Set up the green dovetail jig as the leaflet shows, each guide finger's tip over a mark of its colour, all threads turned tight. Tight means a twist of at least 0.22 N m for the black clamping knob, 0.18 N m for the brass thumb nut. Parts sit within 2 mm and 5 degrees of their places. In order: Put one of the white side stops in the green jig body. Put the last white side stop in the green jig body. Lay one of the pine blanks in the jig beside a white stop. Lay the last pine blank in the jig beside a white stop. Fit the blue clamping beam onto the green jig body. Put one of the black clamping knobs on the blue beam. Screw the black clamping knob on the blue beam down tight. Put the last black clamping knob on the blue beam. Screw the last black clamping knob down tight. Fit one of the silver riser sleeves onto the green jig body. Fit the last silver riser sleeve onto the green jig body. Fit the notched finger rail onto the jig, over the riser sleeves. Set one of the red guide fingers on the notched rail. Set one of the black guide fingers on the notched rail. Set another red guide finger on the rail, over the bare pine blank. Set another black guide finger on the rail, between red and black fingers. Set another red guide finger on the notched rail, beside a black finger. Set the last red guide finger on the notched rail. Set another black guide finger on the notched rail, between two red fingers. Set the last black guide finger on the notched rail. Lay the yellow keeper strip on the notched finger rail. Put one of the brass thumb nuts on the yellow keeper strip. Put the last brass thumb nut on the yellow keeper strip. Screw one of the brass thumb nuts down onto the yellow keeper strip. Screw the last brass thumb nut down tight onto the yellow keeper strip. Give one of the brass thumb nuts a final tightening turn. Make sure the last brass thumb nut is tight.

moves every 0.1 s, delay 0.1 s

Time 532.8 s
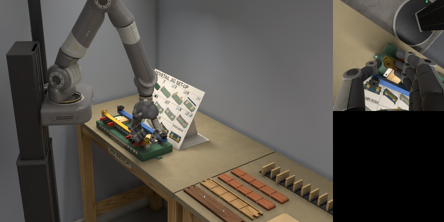C523 R481732716500600500409500542033t500471676i530527678m500527678r470527678e444573698

Rt500505500i500496500m500495500r500495500
Ri500496500m500496500
Rt500505498i500499499m500498499r500499499
Rt500513495i500496498m500494498r500495498
R500500500500503500500t500518492i500493497m500491496r500493497
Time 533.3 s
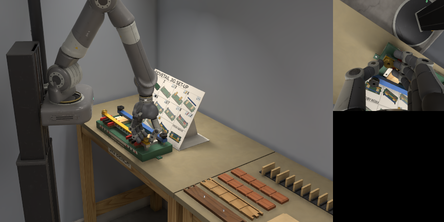C523 R481732716500600500409500542025t500476676i530522677m500523678r470521677e444573698

R499500500500522500500t500516494i500495499m500491497
R499499501500543500500i500496500m500489497r500496499
R498499501500552500500t500513495
R499499501500552500500t500512496i500499500
R499499501500553500500t500511497i500501500m500489497r500501501e498497519
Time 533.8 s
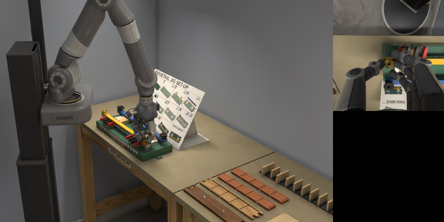C523 R481732715500600500453500588023t500478675i530516676m500524678r470514675e444573702

R499499501500553499500t500509497m500490497r500502501
R500499502500553499500t500508498i500502501m500492498r500502501
R500500501500553500500t500506498i500502501m500493498r500503501
R501500501500553500500t500506498i500503501
R501499501500553500500t500504499m500494499r500503501
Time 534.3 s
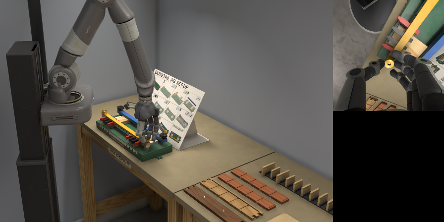C523 R481732715500600500550500586023t500478676i530518677m500524678r470516676e443572711

R501499501500552500500i500502500m500494498
R501500501500553500500
R500500500500553500500i500501500
R500500500500552500500m500495499
R501500500500552500500t500505498
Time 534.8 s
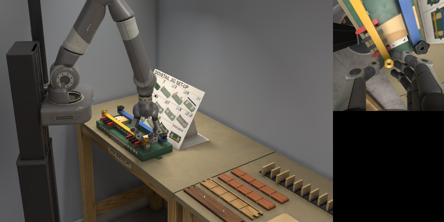C523 R481732716500600500600500502024t500477676i530520677m500524678r470518677e442572719

R501500500500552500500t500506498i500499500m500494499r500499500
R501500500500552500500
R501500500500552500500
R501500500500552500500
R501500499499552500500
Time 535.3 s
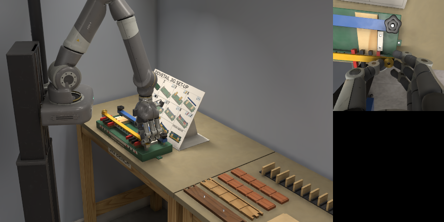C523 R481732716500600500555500416023t500476676i530519677m500523678r470517677e442573728

R501500499499552500500t500505498i500501500r500501500e498506525
R500500499500552500500
R500500499500552500500
R500500499500552500500t500506498
R500500499500552500500t500508498i500499500r500499500
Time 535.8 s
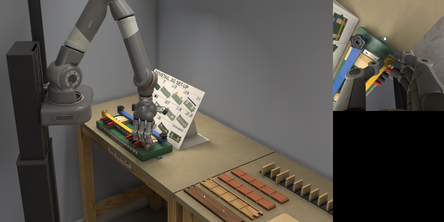C523 R481732716500600500457500410024t500476676i530520677m500523678r470518677e441576741

R500500499500552500500m500494498
R500500499499552500500
R499500499499548500500
R499500499500529500500t500506498m500495498
Rt500505498i500501500r500501500
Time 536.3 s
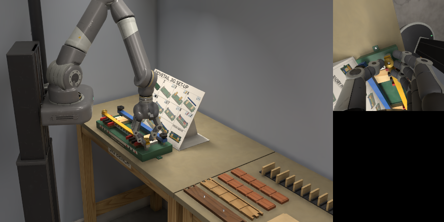C523 R481732716500600500402500481023t500477676i530519677m500523678r470517677e439582755

R499500499500501500500t500504499i500501501m500495499
Rt500503499
hold
Rt500503499m500496499
Rt500501500m500499500
Rt500499500i500501500m500501500r500501500
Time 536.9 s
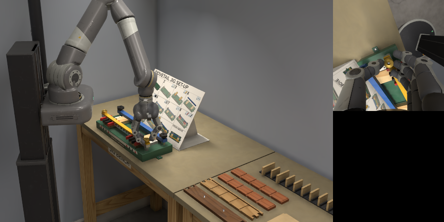C523 R481732716500600500401500484025t500476676i530520678m500524679r470518677e439583756

Rt500498500i500502500m500503500r500502500
Rt500497500i500504500m500504500r500504500
Rt500496500i500505500m500505500r500505500
Rt500493499i500507500m500505499r500509500
Rt500495499i500506500
Rm500501500r500506501
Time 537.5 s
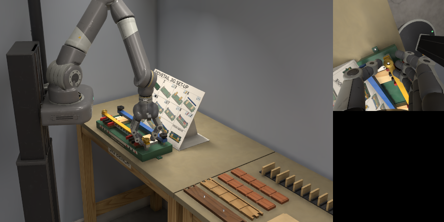C523 R481732716500600500401500484036t500470676i530527678m500529678r470526677e439583756

hold
R500499500500496500500
R500497500500478500500
R500496499500458500500
R500497499500449500500
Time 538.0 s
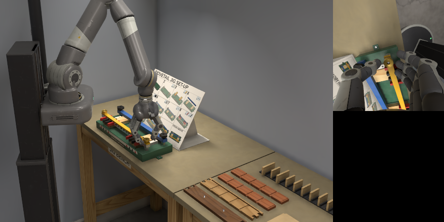C523 R481731716500600500408500461039t500468676i530530678m500530678r470530678e439581754

R500499500500448501500
R500500500500448501500
R500500500500448500500
R500499500500448500500
R500499500500448500500
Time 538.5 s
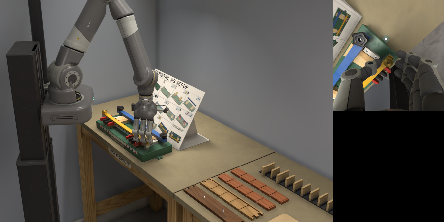C523 R481731716500600499485499401039t500468676i530530678m500530678r470530678e440575740

R500500500501448500500
R500500500501449500500
R500500500500448500500
R499500500500448500500
R500500500500449500500
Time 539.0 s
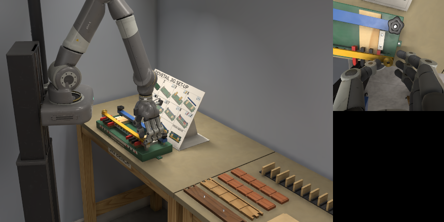C523 R481731716500600500576500435039t500468676i530530678m500530678r470530678e440572728

R500499499500448500500
R500500500500448501500
R500500500500448501500
R500500500500448500500
R500500500500449500500
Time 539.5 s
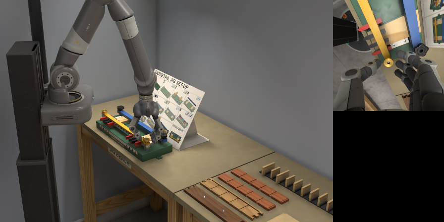C523 R481731716500600500595500531039t500468676i530530678m500530678r470530678e441571719

R499500500500449500500
R500500500500448500500e500500487
R500500499500448500500
R500500500500448500500
R500500500500448500500
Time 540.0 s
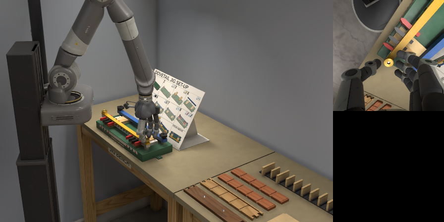C523 R481731716500600500524500597039t500468676i530530678m500530678r470530678e441571711

R500500500500449501500
R500500500500449501500
R500500500500448500500
R500502500501448500500
R500505500500452500500e506504489
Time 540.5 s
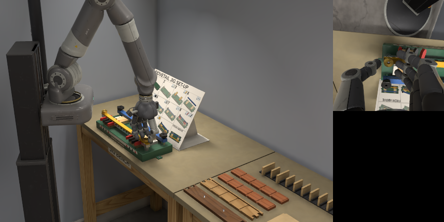C523 R481731716500600500430500571039t500468676i530530678m500530678r470530678e442572702

R501504499500471500500e504502496
R500501501500490500500
hold
hold
Rt500504500i500496500m500495500r500496500
Rt500509500m500494500r500495500
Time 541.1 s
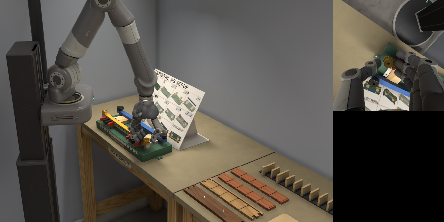C523 R481732716500600500409500542039t500468676i530530678m500530678r470530678e444573699

Rt500504500i500496500m500494500r500495500
Rt500504500i500496500m500494500r500495500
Rt500504500i500496500r500495500
Ri500496500m500499500
Rt500508498i500497499m500495498r500497499
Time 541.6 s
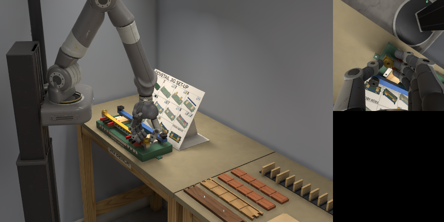C523 R481732716500600500409500542026t500474676i530524678m500523679r470523678e444573700

Rt500516494i500494498m500490496r500493497
R500500500500504500500t500518493i500493498m500488496r500492497
R499500500500523500500t500514494i500496498m500489496r500496498
R498500500500543500500t500513495i500497499m500487496r500497499
R498500501500551500500t500510496i500499500m500489497r500500501
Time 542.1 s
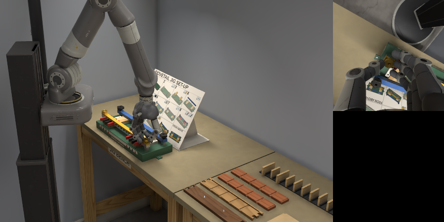C523 R482732716500600500416500555022t500478675i530516676m500524678r470515675e444573701

R499500501500553500500t500509497i500501501
R499500501500554500500t500509497m500490498r500501501
R500500501500554500500t500508498
R500500501500553500500i500502500m500491498r500502500
R500500501500553500500t500507498i500502501m500492498
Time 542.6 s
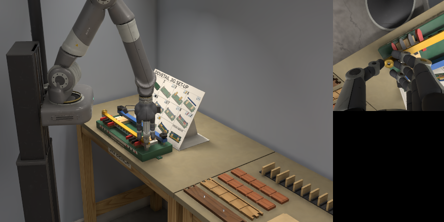C523 R481732716500600501502500600023t500477675i530516676m500523678r470515676e443572708

R500500501499553500500t500506498i500502501r500502501
R501500500499552500500t500505498i500502501r500502501
R501500500500552500500
R501500500500552500500t500505498
R500500500500552500500
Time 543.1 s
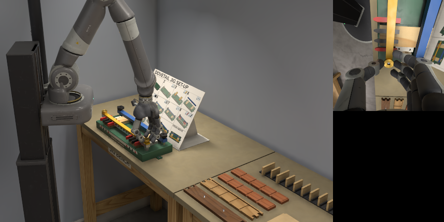C523 R481732716500600500586500551024t500476676i530519677m500523679r470517677e443572716

R500500500500552500500e499501520
R500500500500552500500
R500500500499552500500t500507498
R500500499499552500500i500499500m500492498r500499500
R500500499500552500500
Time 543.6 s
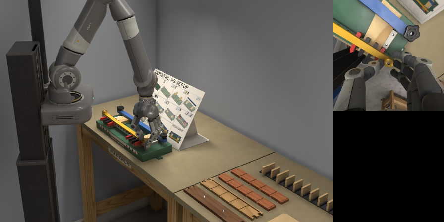C523 R481732716500600500588500453024t500476676i530519677m500523679r470518677e442573727

R500500499500552500500
R501500499500552500500
R501500500500552500500
R500500499499551500500t500506498i500501500m500493498r500501500
R500500499499552500500m500494498
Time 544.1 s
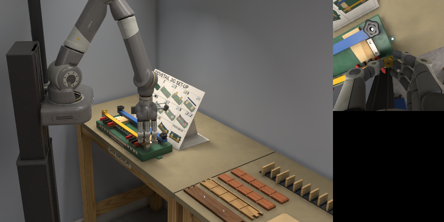C523 R481732716500600500507500400023t500476676i530518677m500522679r470517677e441575737

R500500499500552500500t500505498
R500500499500552500500i500501500r500501500
R500500499499552500500t500506498
R500500500499552500500t500507498i500499500m500493498r500499500
R499500500500548500500t500508498
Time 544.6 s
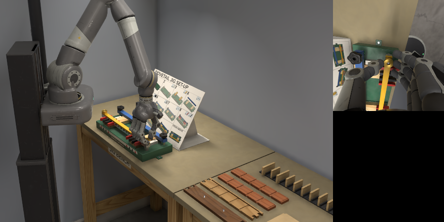C523 R481732716500600500419500442023t500476676i530520677m500522679r470518677e440580751

R499500499500529500500m500492498
R499500499500509500500
R499500499500501500500t500507498m500493498
Rt500505498i500501500r500501500
Rt500504499m500495499
